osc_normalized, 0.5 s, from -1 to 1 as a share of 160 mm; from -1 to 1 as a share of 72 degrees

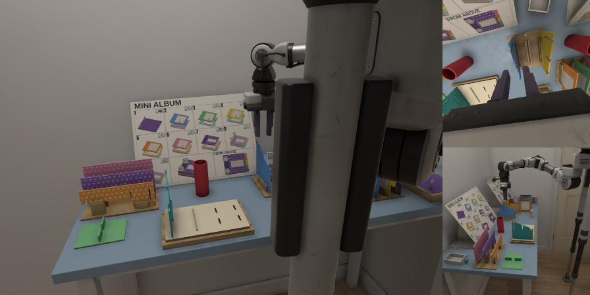R 694 94 182, 0 1 -100, 16 -99 -1, 26. Base. Camera -127 257 443, 94 -4 -34, -6 -100 -5

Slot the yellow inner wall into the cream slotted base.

[-0.023, -0.501, -0.200, 0.000, 0.000, 0.000, 0.53, 0.000, 0.000, 0.000]
